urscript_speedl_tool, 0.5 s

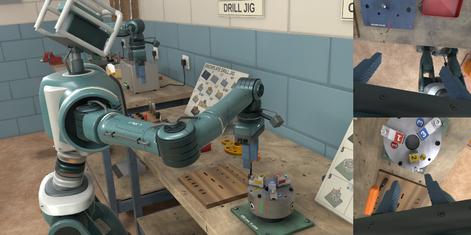R 177 461 990, 1 100 1, -52 1 -86, 47. L -173 316 1557, 0 100 0, 25 0 -97, 110. Base. Camera 628, -2 31 95, 100 7 0

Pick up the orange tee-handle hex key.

speedl(in_tool([-0.063, -0.191, -0.013, -0.02, 0.00, -1.59]), a=5) # right
rq_move(4) # right
speedl(in_tool([0.000, 0.000, 0.000, 0.00, 0.00, 0.00]), a=5) # left
rq_move(0) # left
set_base([0.000, 0.000, 0.000])
